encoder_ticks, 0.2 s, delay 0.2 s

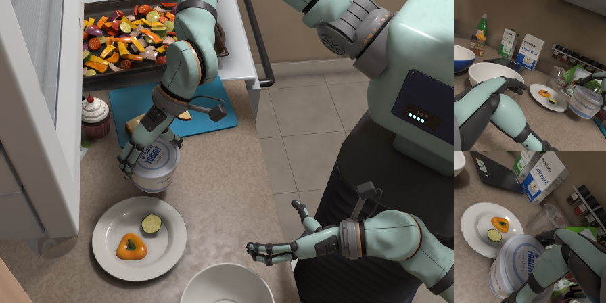R joints -23 117 24 121 88 -60 85, 445 -398 98, 0 0 -100, 96 -29 0, 81, tips 13 -17 99, 18 93 101, 3 85 105. L joints 65 30 -66 117 25 -50 146, 417 -153 89, -11 -93 -36, -99 12 0, 81, tips 13 19 98, 18 -98 99, 4 -99 100. Torso joints 245. Camera 815 -10 822, -52 -32 -80, -59 81 5
1788,3374,2323,3426,3050,1361,3016,81,13,-17,99,18,93,101,3,85,105,2782,2393,1295,3375,2329,1476,3712,81,13,19,98,18,-98,99,4,-99,100,245

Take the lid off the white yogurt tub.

1791,3501,2349,3551,3027,1345,3251,79,12,-13,101,17,87,104,3,80,106,2782,2393,1295,3375,2329,1475,3713,81,13,20,99,18,-98,98,4,-99,100,245
